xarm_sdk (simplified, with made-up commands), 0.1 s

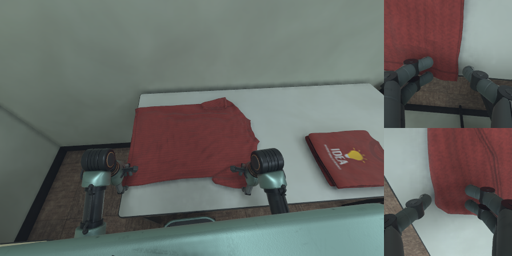R 294 -249 47, 3 0 -100, 97 -24 3, 46, tips 0 -32 145, 12 31 147, -12 31 147. L 349 256 41, 3 0 -100, -100 0 -3, 40, tips 0 29 145, 12 -28 147, -12 -28 147. Base. Head -6 54. Camera 124 -8 710, 58 -6 -81, -10 -100 0
right.set_servo_cartesian([294.1, -248.5, 46.8, 178.2, -0.6, 76.0])
right.set_gripper_position(309)
right.move_thumb(0.0, -31.7, 145.4)
right.move_index(11.5, 31.1, 146.7)
right.move_middle(-11.5, 31.4, 146.8)
left.set_servo_cartesian([348.6, 255.6, 40.9, -178.2, -0.2, -89.8])
left.set_gripper_position(269)
left.move_thumb(0.0, 28.8, 145.4)
left.move_index(11.5, -28.1, 146.8)
left.move_middle(-11.5, -28.4, 146.7)
base.move(0.0, 0.0, 0.0)
head.move(-5.7, 54.4)

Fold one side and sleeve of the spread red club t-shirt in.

right.set_servo_cartesian([289.2, -246.0, 31.0, 179.2, -0.4, 76.0])
right.set_gripper_position(310)
right.move_thumb(0.0, -31.7, 145.3)
right.move_index(11.5, 30.9, 146.6)
right.move_middle(-11.5, 30.8, 146.5)
left.set_servo_cartesian([345.5, 254.0, 28.0, -179.1, -0.1, -89.9])
left.set_gripper_position(268)
left.move_thumb(0.0, 29.1, 145.5)
left.move_index(11.5, -28.4, 146.9)
left.move_middle(-11.5, -27.7, 146.2)
base.move(0.0, -0.1, 0.0)
